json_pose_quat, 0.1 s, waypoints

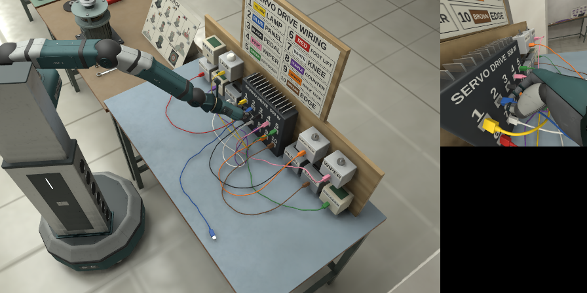R 16 -833 956, 51 -64 -57, -81 -58 -6, 3, tips 15 34 124, 16 59 125, 7 45 62. Base. Camera -1044 -633 2158, 59 -5 -80, -8 -100 0
{"arm": {"position": [0.016, -0.833, 0.956], "rotation": [0.186, 0.783, -0.417, 0.422], "gripper": 0.003, "thumb": [0.015, 0.034, 0.124], "index": [0.016, 0.059, 0.125], "middle": [0.007, 0.045, 0.062]}, "base": [0.000, 0.000, 0.000]}

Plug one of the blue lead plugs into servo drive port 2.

{"arm": {"position": [0.023, -0.840, 0.956], "rotation": [0.189, 0.783, -0.419, 0.420], "gripper": 0.000, "thumb": [0.019, 0.061, 0.112], "index": [0.021, 0.030, 0.112], "middle": [0.006, 0.045, 0.063]}, "base": [0.001, 0.000, 0.000]}
